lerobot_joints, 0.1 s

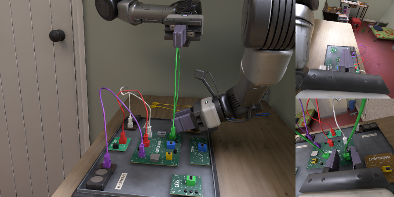R joints -16 11 -34 77 70 -80 58, 68 -17 78, -57 73 -38, 79 62 0, 33. L joints 20 29 -87 115 -88 64 -83, 52 -19 296, -82 -48 -31, -50 86 0, 0. Torso joints 614. Base. Camera -476 -478 344, 66 70 -27, 73 -68 1
{"right_j1.pos": -16.5, "right_j2.pos": 11.5, "right_j3.pos": -34.0, "right_j4.pos": 76.6, "right_j5.pos": 69.7, "right_j6.pos": -79.8, "right_j7.pos": 57.6, "right_grip.pos": 35, "left_j1.pos": 20.5, "left_j2.pos": 28.6, "left_j3.pos": -87.0, "left_j4.pos": 115.3, "left_j5.pos": -87.5, "left_j6.pos": 64.1, "left_j7.pos": -83.0, "left_grip.pos": 0, "t1.pos": 614.4, "forward.pos": 0.0, "left.pos": 0.0, "turn_left.pos": 0.0}

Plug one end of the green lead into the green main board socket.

{"right_j1.pos": -18.3, "right_j2.pos": 15.2, "right_j3.pos": -32.4, "right_j4.pos": 82.2, "right_j5.pos": 71.0, "right_j6.pos": -81.6, "right_j7.pos": 59.1, "right_grip.pos": 35, "left_j1.pos": 20.4, "left_j2.pos": 28.5, "left_j3.pos": -87.1, "left_j4.pos": 115.3, "left_j5.pos": -87.5, "left_j6.pos": 64.1, "left_j7.pos": -83.0, "left_grip.pos": 0, "t1.pos": 614.4, "forward.pos": 0.0, "left.pos": 0.1, "turn_left.pos": 0.0}
